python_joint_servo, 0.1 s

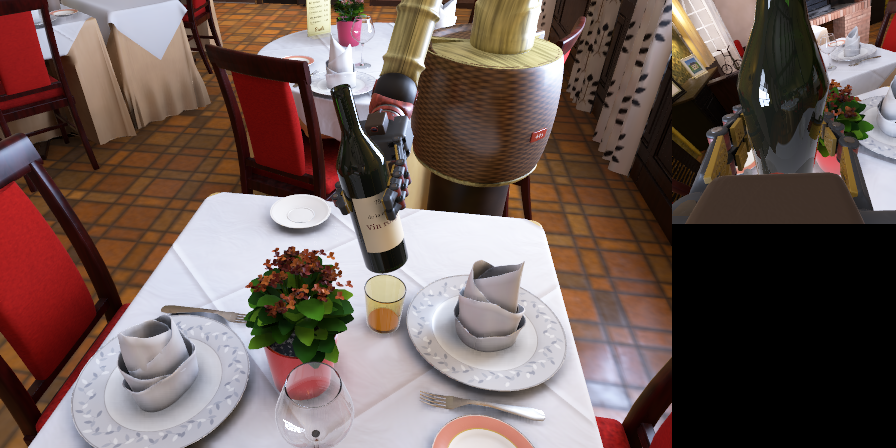R joints 71 25 53 73 -28 -50 28, 392 -729 294, 64 -73 -26, -77 -59 -25, 69. Torso joints 336. Camera 894 -1134 712, -67 47 -58, 58 82 -1
arm.servo_j([1.234, 0.440, 0.929, 1.281, -0.492, -0.866, 0.490])
arm.gripper.move(0.069)
torso.move(0.336)

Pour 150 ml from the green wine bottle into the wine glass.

arm.servo_j([1.184, 0.504, 0.855, 1.231, -0.552, -0.824, 0.710])
arm.gripper.move(0.059)
